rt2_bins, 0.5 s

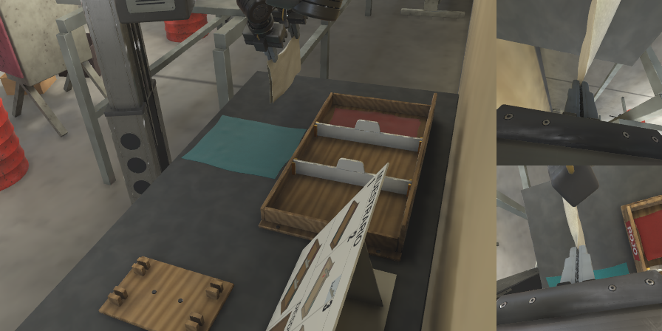R 330 -17 188, 19 43 -88, 91 -40 0, 2. L 405 156 188, 19 43 -88, -91 41 0, 2. Base. Camera 336 -1306 734, -7 81 -58, 100 3 -7

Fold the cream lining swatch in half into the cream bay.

0 128 128 128 128 128 128 255 128 128 128 128 128 128 251 128 128 128
